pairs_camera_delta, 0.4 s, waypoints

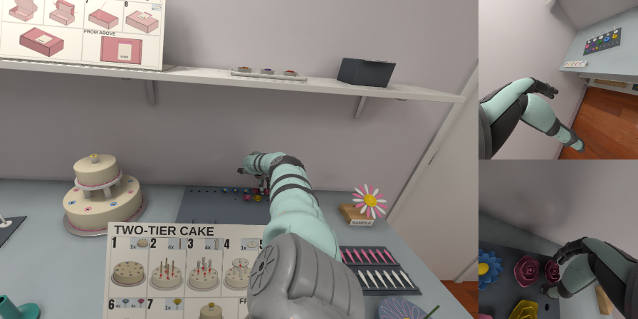R 124 141 930, 9 93 37, 60 -34 72, 47, tips 12 9 104, 20 69 105, 6 69 105. L -494 194 -205, -8 87 48, 91 26 -32, 81, tips 13 10 103, 18 -89 104, 3 -90 105. Base. Head -66 27. Camera 616, 8 -87 -48

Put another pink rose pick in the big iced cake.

R: position x=+0 y=+1 z=+0 rotation rx=-0.1 ry=-0.2 rz=+0.3 grip=-11 thumb thumb_x=+0 thumb_y=+6 thumb_z=+0 index index_x=+0 index_y=-5 index_z=+0 middle middle_x=+0 middle_y=-5 middle_z=+0 | L: position x=+0 y=+0 z=+0 | base forward=+0 left=+0 turn_left=+0.0 | head pan=+0.1 tilt=+0.0
